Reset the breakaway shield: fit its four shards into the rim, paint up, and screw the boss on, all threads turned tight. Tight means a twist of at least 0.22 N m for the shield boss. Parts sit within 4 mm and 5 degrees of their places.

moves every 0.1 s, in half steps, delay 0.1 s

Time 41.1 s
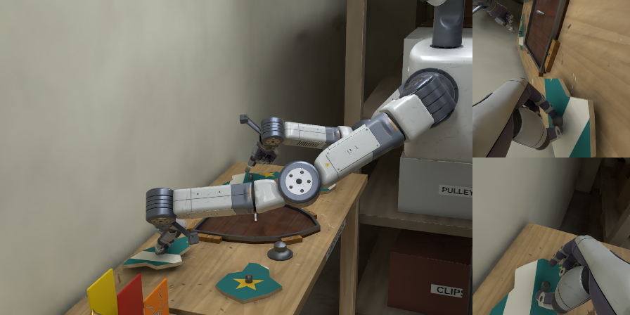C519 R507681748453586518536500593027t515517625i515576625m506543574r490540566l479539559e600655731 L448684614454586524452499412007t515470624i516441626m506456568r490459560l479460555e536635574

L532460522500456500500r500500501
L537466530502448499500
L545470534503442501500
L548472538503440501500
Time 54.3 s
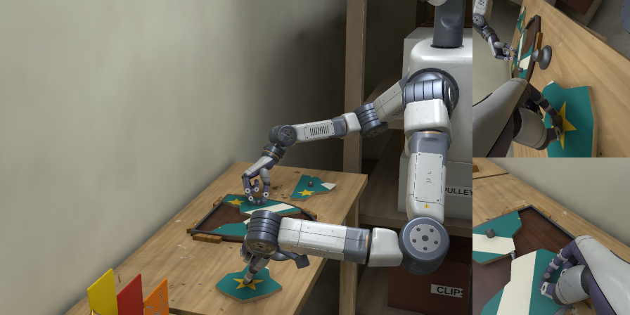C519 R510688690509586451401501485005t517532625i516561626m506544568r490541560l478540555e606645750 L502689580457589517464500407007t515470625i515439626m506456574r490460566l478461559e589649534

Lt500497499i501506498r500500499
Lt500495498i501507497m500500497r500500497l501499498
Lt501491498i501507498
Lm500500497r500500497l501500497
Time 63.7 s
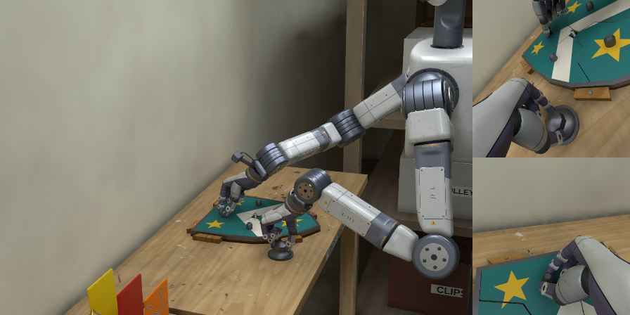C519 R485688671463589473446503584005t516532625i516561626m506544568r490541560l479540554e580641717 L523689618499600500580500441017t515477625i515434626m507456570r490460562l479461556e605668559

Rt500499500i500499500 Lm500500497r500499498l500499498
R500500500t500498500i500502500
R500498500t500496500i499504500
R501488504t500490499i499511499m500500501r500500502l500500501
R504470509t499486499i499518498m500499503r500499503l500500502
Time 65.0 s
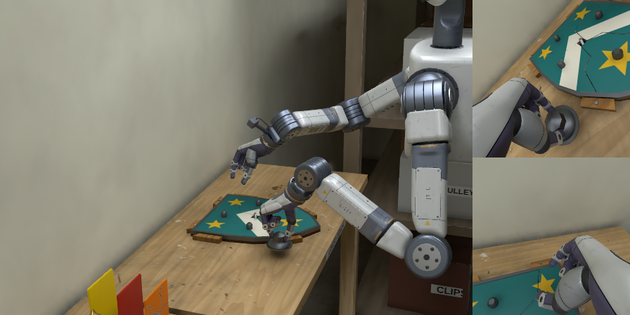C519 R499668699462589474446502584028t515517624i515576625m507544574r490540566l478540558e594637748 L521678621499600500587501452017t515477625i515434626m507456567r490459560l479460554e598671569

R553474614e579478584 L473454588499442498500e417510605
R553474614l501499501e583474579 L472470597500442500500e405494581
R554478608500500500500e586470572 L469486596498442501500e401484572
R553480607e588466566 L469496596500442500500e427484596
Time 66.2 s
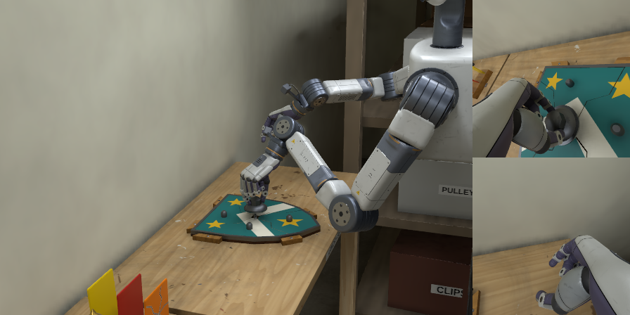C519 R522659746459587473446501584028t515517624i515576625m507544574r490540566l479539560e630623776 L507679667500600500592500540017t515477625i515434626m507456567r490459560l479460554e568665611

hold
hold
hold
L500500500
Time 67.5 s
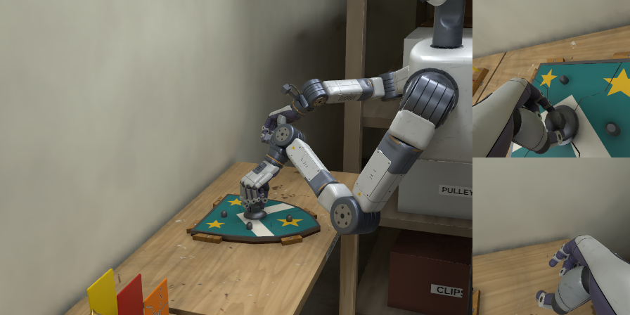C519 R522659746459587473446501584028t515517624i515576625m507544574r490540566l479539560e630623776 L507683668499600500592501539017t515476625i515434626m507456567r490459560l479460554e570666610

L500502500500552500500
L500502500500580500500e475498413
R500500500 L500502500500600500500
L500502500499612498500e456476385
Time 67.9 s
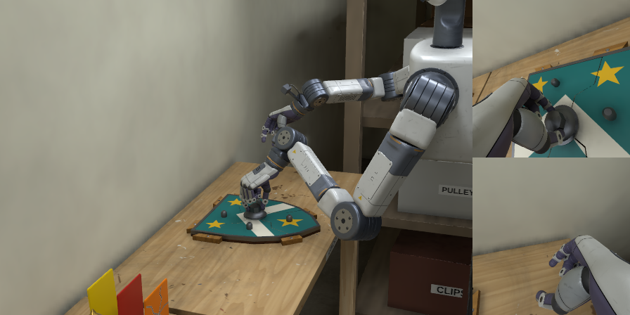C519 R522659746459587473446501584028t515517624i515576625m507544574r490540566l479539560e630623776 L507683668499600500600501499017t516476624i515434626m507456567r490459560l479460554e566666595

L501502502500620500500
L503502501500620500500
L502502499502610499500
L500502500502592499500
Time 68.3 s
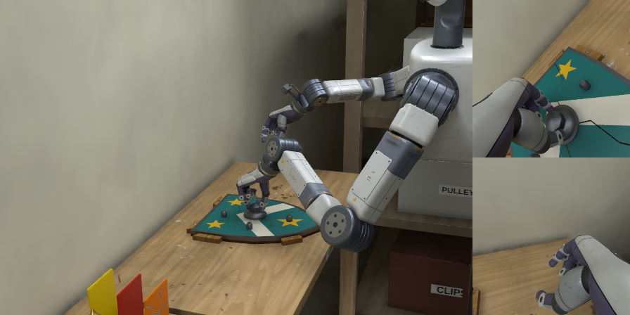C519 R522659746459587473446500584028t515517624i515576625m507544574r490540566l479539560e630623776 L508683668499600500569501427016t516476624i515433626m507456567r490459560l479460554e556658577

L500500500502558499500
hold
hold
hold
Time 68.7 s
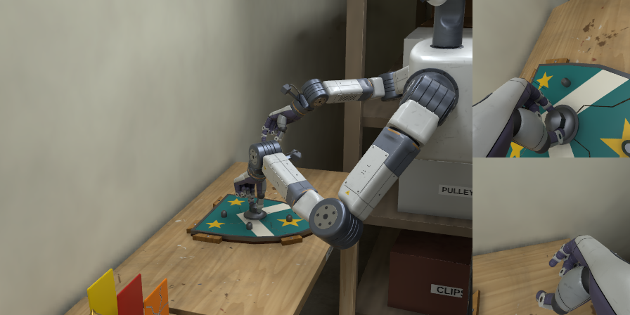C519 R522659746459587473446501584028t515517624i515576625m506544574r490540566l479539560e630623776 L508683668499600501540501408016t516476624i515433626m507456567r490459560l479460554e552654574

L501500494t499497499i500504499
L503500491499500498500t500501500i500501500
L504500488t500503500i500498500
L505500487t500506500i500497499
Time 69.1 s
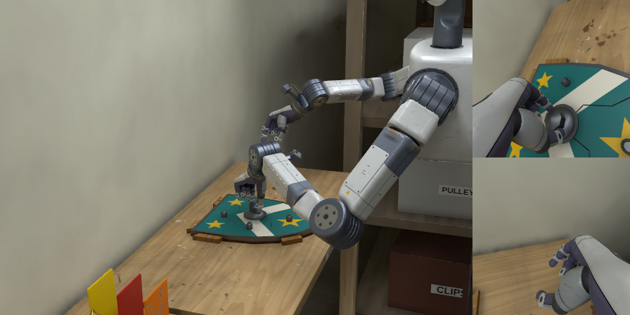C519 R522659746459587473446501584028t515517624i515576625m507544574r490540566l479539560e630623776 L508683668500600501540501408017t516475624i514430626m507456567r490459560l479460554e552654573

L507500486t500510500i501491499m500500502r500500502l500500501
L507500486t500506500i501493499m500500504r500501503l500501502
L515498490m500500505r500501505l500501504
L525498495i501500499m499500505l500501504
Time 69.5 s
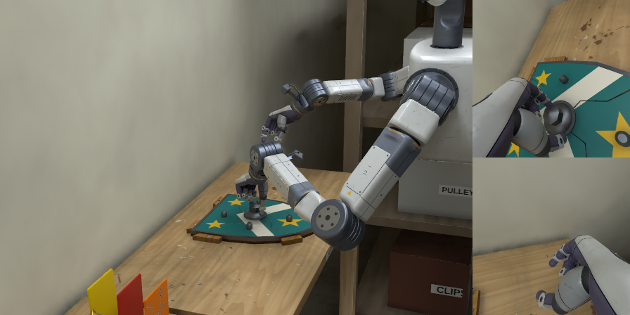C519 R522659746459587473446501584028t515517624i515576625m507544574r490540566l479539560e630623776 L509683665500600500540500408032t516484624i515418626m507456570r491459562l479460556e553654571

L530500491t499500500i501504499
L528502481i501507499r500500502
L517500472i501508500m500500501
L504500466i500510500
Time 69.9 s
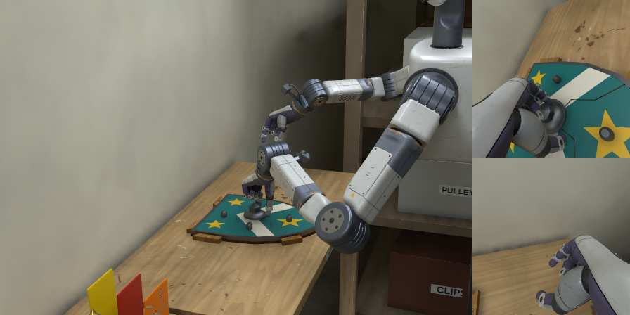C519 R522659746459587473446501584028t515517624i515576625m507544574r490540566l479539560e630623776 L515683663500600501540501408033t515484624i516416625m506456574r491460566l478461559e556654567

L489500466i500511500
L476502468i499510499
L463502477498498501500i497507499
L457502490i497501500
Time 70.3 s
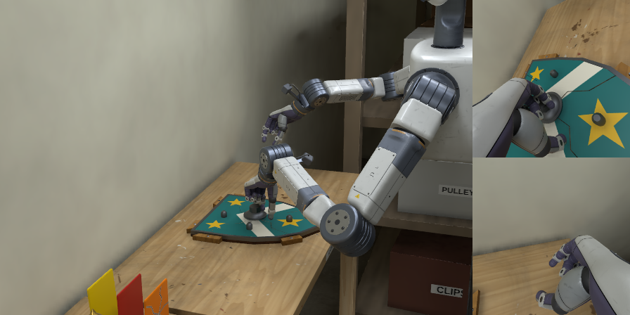C519 R523659746459587473446500584028t515517624i515576625m507544574r490540566l479539560e630623776 L514683657500600500539500408026t515484624i518430624m506456574r491460566l478461559e556652563

L461502507i497495501
L469502521i497492502
L481502530i497488502
L493502536i498487502
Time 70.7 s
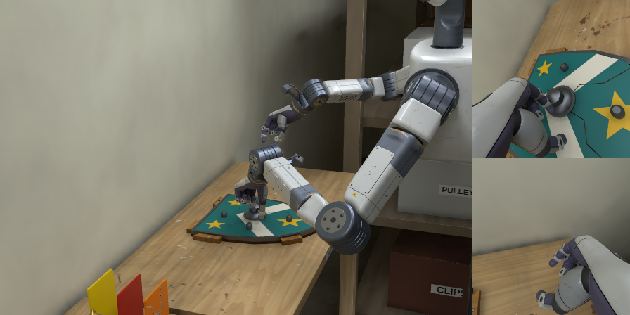C519 R522659745459588474446500584028t515517624i515576625m507544574r490540566l479539560e630623776 L507683658500600500540500408024t515484624i515433624m506456574r491460566l478461559e553652566

L509502538i499486501
L525502536i499487500
L536500524i501494500
L537500508
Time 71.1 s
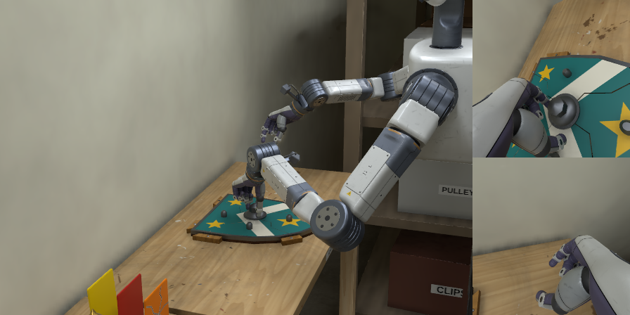C519 R522659746460588473446501584028t515517624i515576625m507544574r490540566l479539560e630623776 L508683664500600500540500408033t515484624i513416625m506456574r491460566l478461559e553653570

L530500491i502503500
L523500480i501505500
L514500471i501507500
L504500466i500509500
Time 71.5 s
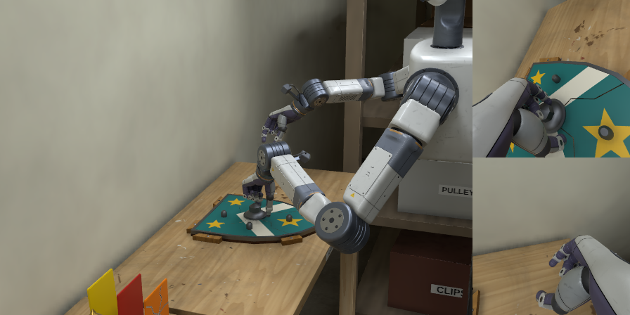C519 R522659746459587473446501584028t515517624i515576625m507544574r490540566l479539560e630623776 L515683663500600500540500408034t515484624i515414625m506456574r491460566l478461559e556654567

L491502465i500512500
L476502468i499513499
L461502475i498512499
L452502487i497507499
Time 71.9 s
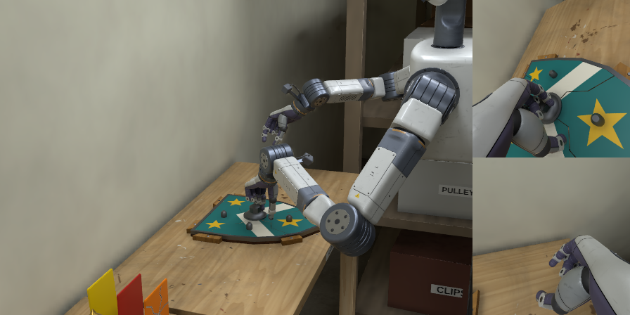C519 R523658746459587473446500584028t515517624i515576625m507544574r490540566l479539560e630623776 L514683658500600500539500408028t515484624i518426625m506456574r491460566l478461559e556652563

L457502505i497499500
L469502521i496494501
L483502531i497490501
L496502537i497486502
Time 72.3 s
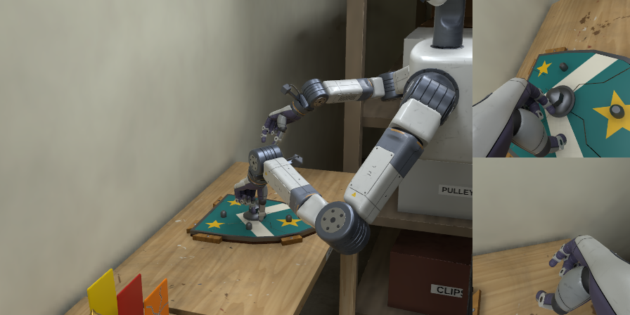C519 R522659745460588474446500584028t515517624i515576625m507544574r490540566l479539560e630623776 L507683658500600500540500408023t515484624i515436624m506456574r491460566l478461559e553652566

L509502538i498484502
L523500537i498483501
L536500528i499489500
L538500510i501497500
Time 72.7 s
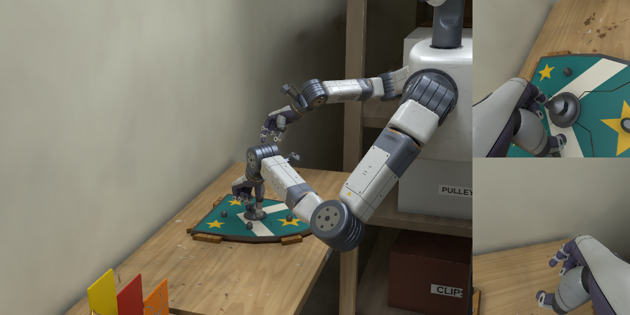C519 R522659746460588474446501584028t515517624i515576625m507544574r490540566l479539560e630623776 L508683664500600500540500409033t515484624i513416625m506456574r491460566l478461559e553653570

L533500492i501501500
L524500479i502503500
L512502472i501507500
L502502467i501510500
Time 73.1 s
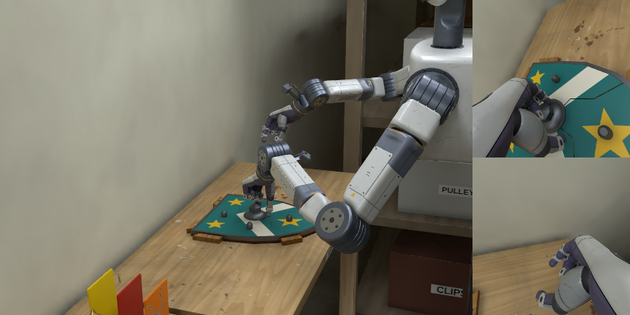C519 R522659746459587473446501584028t515517624i515576625m507544574r490540566l479539560e630623776 L515683663500600500540500408035t515484624i515412625m506456574r491460566l478461559e556654567

L490500468i500512500
L477500467i499515500
L463502474i498515499
L452502482i497513499
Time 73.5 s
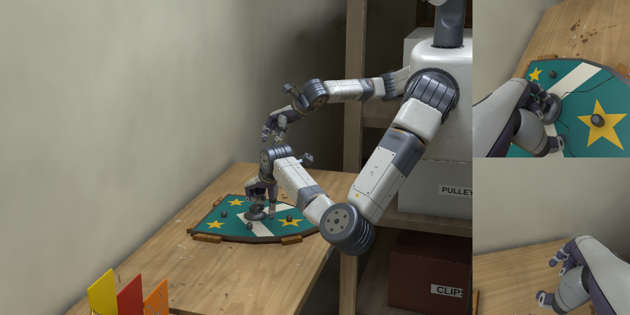C519 R523659746459587473446500584028t515517624i515576625m507544574r490540566l479539560e630623776 L515683659501600501538500407031t515484624i519420626m506456574r491460566l478461559e556652563

L451502499
L464504518i496496500
L480502531i496492501
L493502536i496487501
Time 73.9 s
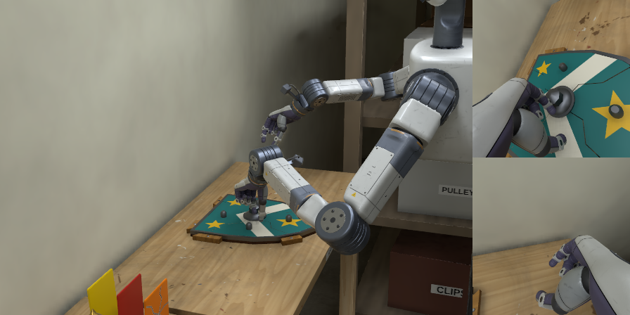C519 R522659745460588474446500584028t515517624i515576625m507544574r490540566l479539560e629623776 L507683658500600500540500408022t515484624i516437623m506456574r491460566l478461559e553652566

L509502538i497484502
L522502536i497481502
L539500532i498483501
L547500519i500492500
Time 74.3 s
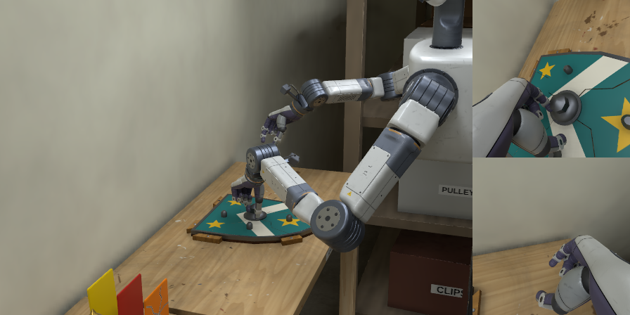C519 R521659745460588474446501584028t515517624i515576625m507544574r490540566l479539560e630623776 L507684663500600500541500409032t515484624i513418625m506456574r491460566l478461559e553653570

L537498497i501500500
L525500480i501504500
L511502470i502507500
L502504467i502512500
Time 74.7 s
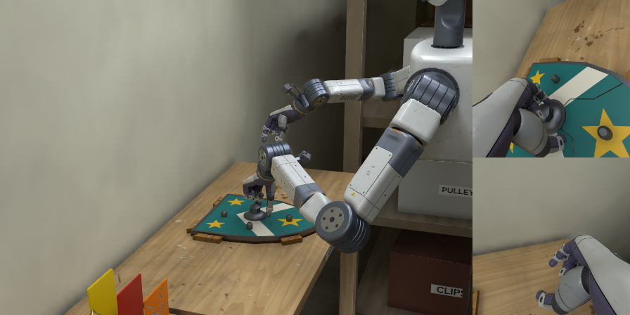C519 R522659746459587473446501584028t515517624i515576625m507544574r490540566l479539560e630623776 L515683663500600500540500408036t515484624i514411625m506456574r491460566l478461559e556654567

L489502466i501515500
L477502467i499516500
L463502474i497514499
L450502483i496510499
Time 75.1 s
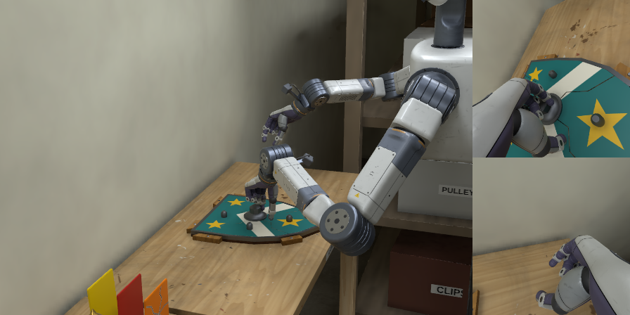C519 R523658746459587473446500584028t515517624i515576625m507544574r490540566l479539560e630623776 L515683658500600500538500408028t515484624i519425625m506456574r491460566l478461559e556652562

L456504503i497501500
L467502520i497495501
L483502531i498492501
L495502535i498487502
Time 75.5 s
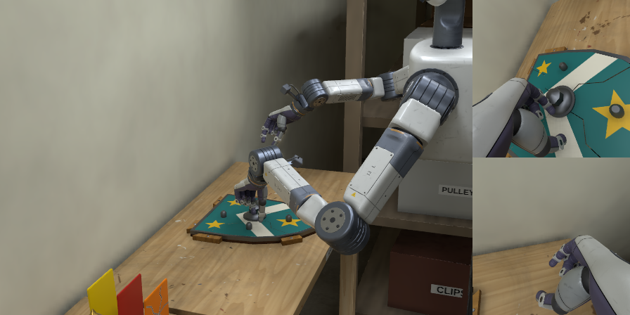C519 R522659745460588474446500584028t515517624i515576625m507544574r490540566l479539560e630623776 L507683658500600500540500408023t515484624i515436624m506456574r491460566l478461559e553652566

L509502538i498485501
L520502537i498483501
L526500531i499486500
Li501494500
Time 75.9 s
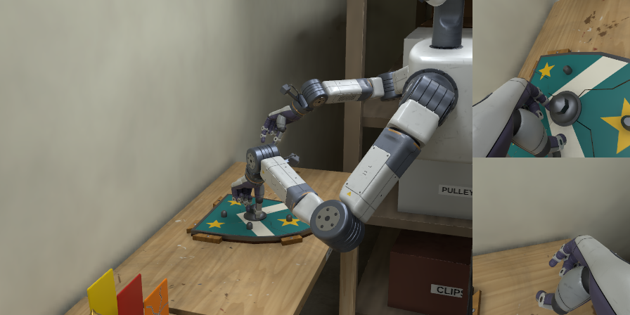C519 R522659745460588474446501584028t515517624i515576625m507544574r490540566l479539560e630623776 L507684664500600500541500409032t515484624i513418625m506456574r491460566l478461559e553653570

Li502499500
Li502503501
Li501506500
Li500507500
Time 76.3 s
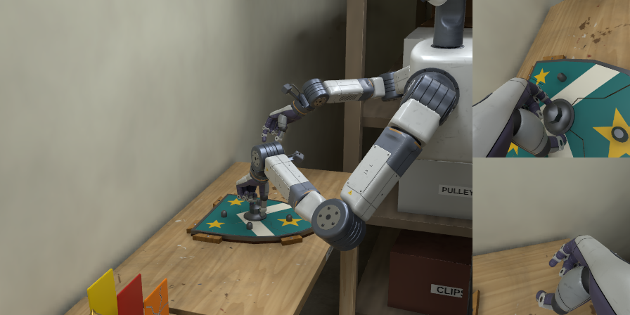C519 R522659746459587474446500584028t515517624i515576625m507544574r490540566l479539560e630623776 L509684665500600500540500408033t515484624i515416625m506456574r491460566l478461559e553653570

R501500502 Li500508500
Li500509500
Li500509500
Li501510499
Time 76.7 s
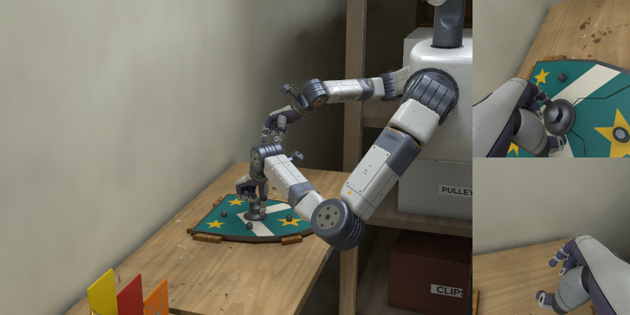C519 R522659746459587473446501584028t515517624i515576625m507544574r490540566l479539560e630623776 L509684665500600500540500408032t515484624i515418626m506456574r491460566l478461559e553653571

Le480476485
Li501510499e461452471
Le452436465
Li501509499e454436471
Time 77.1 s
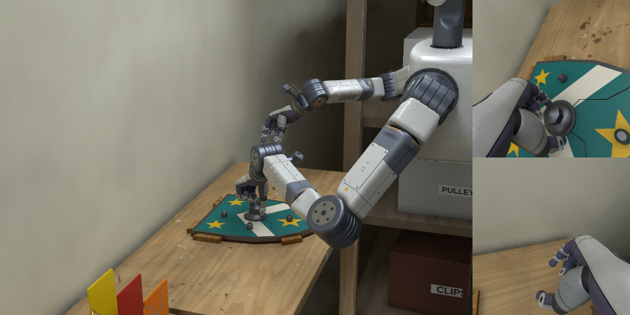C519 R522659746459587473446501584028t515517624i515576625m507544574r490540566l479539560e630623776 L509684665500600500540500408030t515484624i515421625m506456574r491460566l478461559e547646567

Le456434474
Li500509499e459434479
Li500510499e461432485
Le464434490
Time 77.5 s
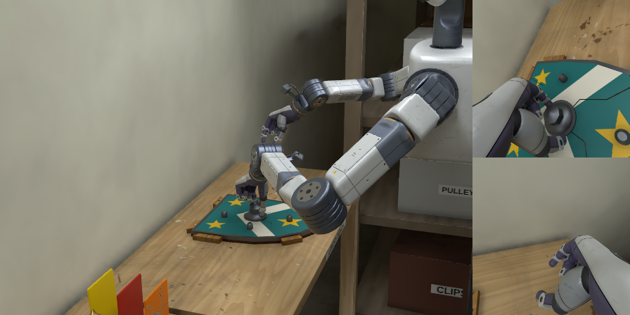C519 R522659746459587473446501584028t515517624i515576625m507544574r490540566l479539560e630623776 L509684665499600500540500408030t515484624i515422625m506456574r491460566l478461559e538633563

Le467434494
Le469436497
Le470436501
Li501510499e472436505
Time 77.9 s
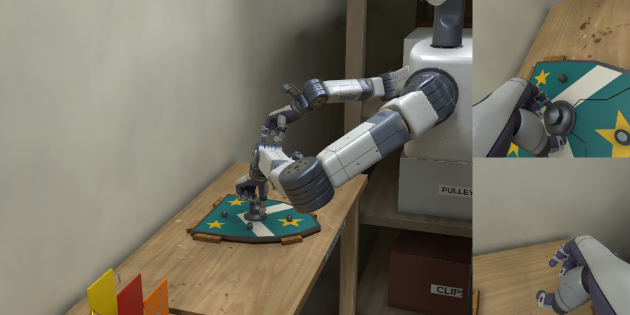C519 R522659746460587473446501584028t515517624i515576625m507544574r490540566l479539560e630623776 L509684666500600500540500408030t515484624i515422625m506456574r491460566l478461559e532620563

Le474434508
Le476434511
Li501511499e477434516
Le479436519
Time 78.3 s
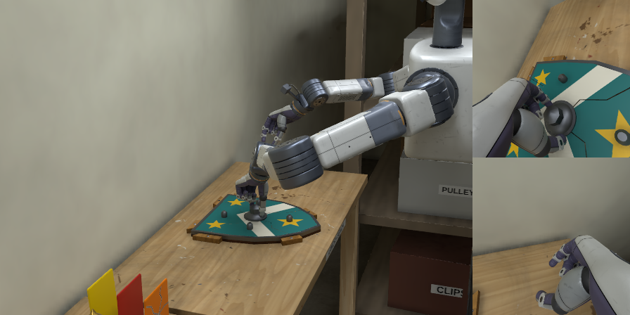C519 R522659746459587473446501584028t515517624i515576625m507544574r490540566l479539560e630623776 L509684666500600500540500408030t515484624i515422625m506456574r491460566l478461559e527608565

Le481438522
L507500495e486448519
L518500495i501511499e494474509
L529500492
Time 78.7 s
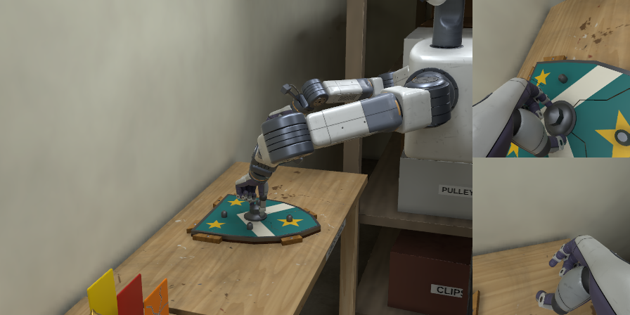C519 R522659746459587473446501584028t515517624i515576625m507544574r490540566l479539560e630623776 L509684666499600500540500408030t515484624i515422626m506456574r491460566l478461559e524598569

L533502485
L525502473
L512502465
L496502462
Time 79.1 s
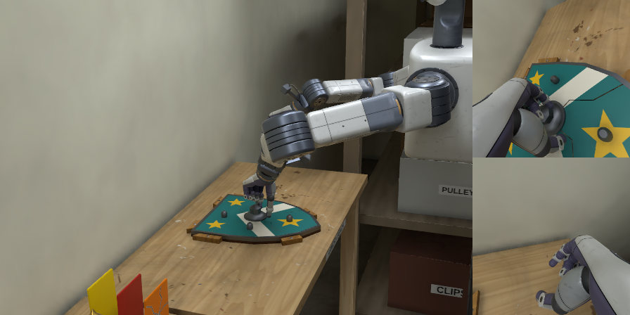C519 R522659746459587473446501584028t515517624i515576625m507544574r490540566l479539560e630623776 L515684663500600500539500408028t515484624i516426626m506456574r491460566l478461559e526599565

L482500466
L471500471i499500500
L463500477i499496500
L459500489i498493500
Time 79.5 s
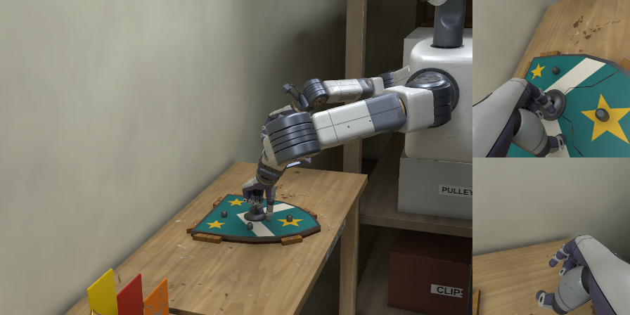C519 R522659746459587473446500584028t515517624i515576625m507544574r490540566l479539560e630623776 L512684657500600500540500408024t515484624i516434624m506456574r491460566l478461559e527597561

L460500508i499492501
L466500528i499492501
L480500542e483494546
L499500552
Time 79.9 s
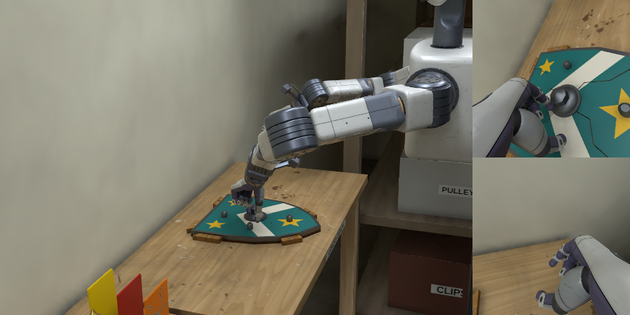C519 R522659746459588474446500584028t515517624i515576625m507544574r490540566l479539560e630623776 L505684659500600500540500408029t515484624i515424625m506456574r491460566l478461559e525596567

L516500552
L523504540500484500500
L516504520500448500500
L503500505500418500500e507562510
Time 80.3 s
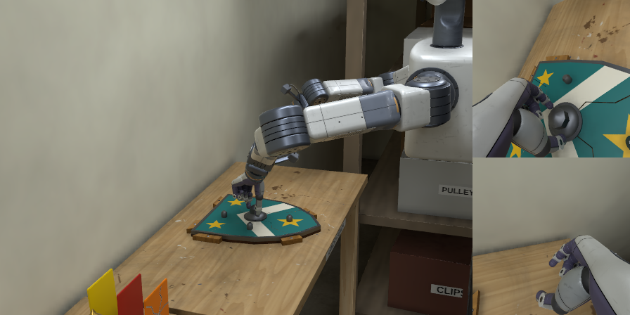C519 R522659746459587473446501584028t515517624i515576625m507544574r490540566l479539560e630623776 L507684668500600500547499412029t515484624i515423625m506456574r491460566l478461559e524602572

L496498498501398502500
L497498499501388502500e498550554
L500500500500384500500
L500498500498384501500
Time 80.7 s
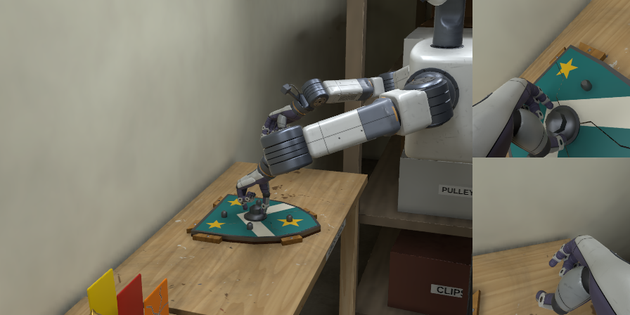C519 R522659746459588474446500584028t515517624i515576625m507544574r490540566l479539560e630623776 L507684668500600501593500463029t515484624i515423625m506456574r491460566l478461559e524613581

L502502499498384501500e504542594
L502502499498384501500
L502500499497384499500
L503500498499394498500e514522585
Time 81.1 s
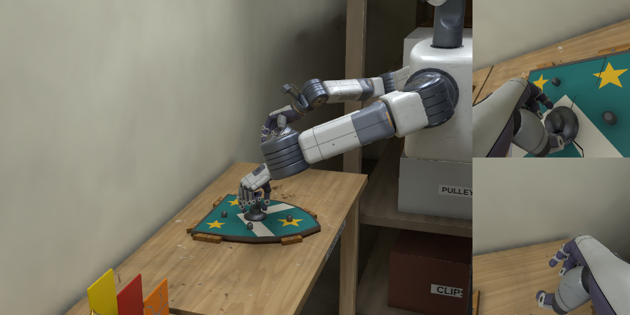C519 R522659746459588474446500584028t515517624i515576625m507544574r490540566l479539560e630623776 L507684668499600501591500542029t515484624i515423625m506456574r491460566l478461559e526622599

L502502499499430498500
L500500500
hold
hold
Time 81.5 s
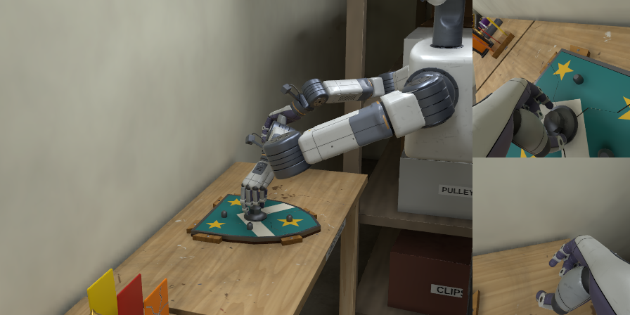C519 R522659746459587473446501584028t515517624i515576625m507544574r490540566l479539560e630623776 L507684668500600500567500575029t515484624i515423625m506456574r491460566l478461559e527623605

hold
Lt500494500i500505500
L499500498500504500500e496492498
L499500496500506500500i500505500
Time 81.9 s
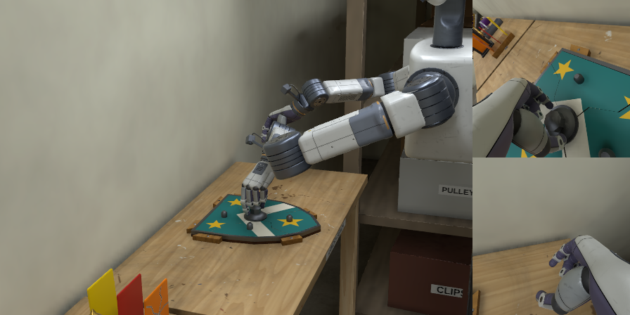C519 R522659746459587473446501584028t515517624i515576625m507544574r490540566l479539560e630623776 L507684668500600500567500574026t515481624i515425625m506456574r491460566l478461559e527622605

L499500496500506500500t500496500i500505500
Lt500499500i500505500
Lt500501500i500505500
Li500506500
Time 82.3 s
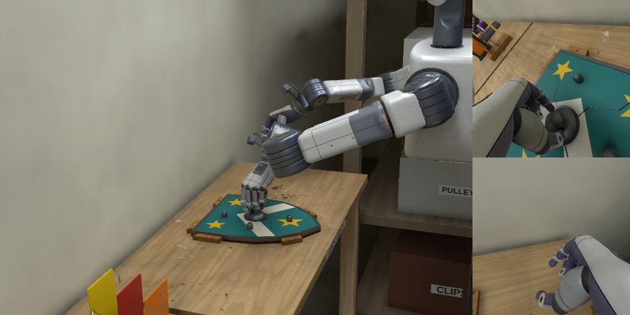C519 R522659746459587473446501584028t515517624i515576625m507544574r490540566l479539560e630623776 L507684667500600500569500572020t515478624i515431626m506456574r491460566l478461559e527622604

L500500500500504500500i500506500
L500500500500518500500i500506500
L500500500500534500500t501493499i501506498
L499500503500556500500t502481496i503518494m500500498r499500498l501500498
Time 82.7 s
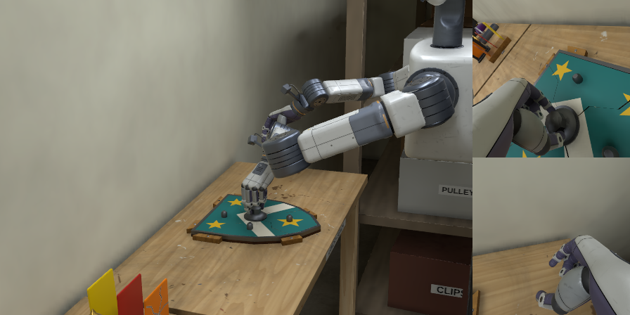C519 R522659746459587473446501584028t515517624i515576625m507544574r490540566l479539560e630623776 L507684667500600500575500566020t515480624i515435626m506456574r491460566l478461559e526621602

L499500503500578500500t502469491i505528488m500500497r500500497e486468447
L499500503500596500500t503467489i506532486l501499497
L501500502500608500500t504467489i506533485m500500497r500500497e487452417
L500500500500612500500t504471491i504530487m500500497r500500497l500500498
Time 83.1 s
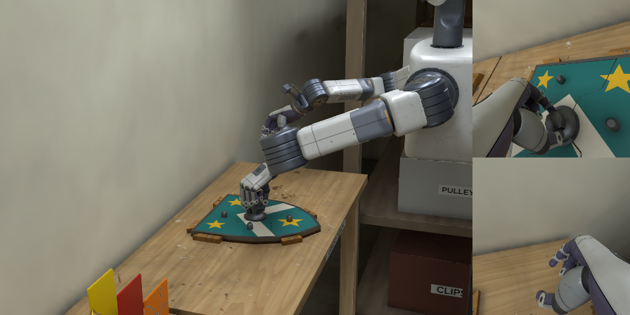C519 R522659746459587473446501584028t515517624i515576625m507544574r490540566l479539560e630623776 L507684668500600500599500516017t514477624i515435626m506456571r491460563l479460557e523613590

L502500499499614498500t504469490i506532486m500500497l500500498
L502500499501606497500t504468489i506533485m500500497r500500497l500500498e504460425
L502500499502596499500t505468489i504534484m500500497l500499498
L502500499502578499500m500500497r500500497l500499498e501458466
